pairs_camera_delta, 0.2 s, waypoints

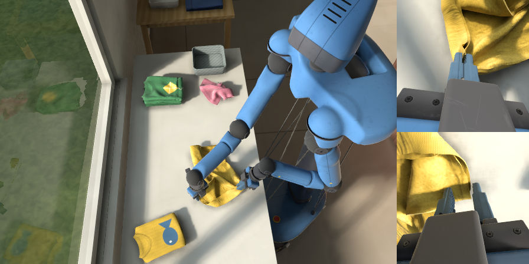R 8 319 1786, 11 51 85, -76 59 -25, 32. L 202 266 1722, -45 52 72, -4 -82 57, 5. Base. Camera 1676, -5 -56 -83

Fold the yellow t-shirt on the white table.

R: position x=+0 y=+2 z=+3 rotation rx=-0.1 ry=+0.0 rz=+0.0 | L: grip=+2 | base forward=+0 left=+0 turn_left=+0.0
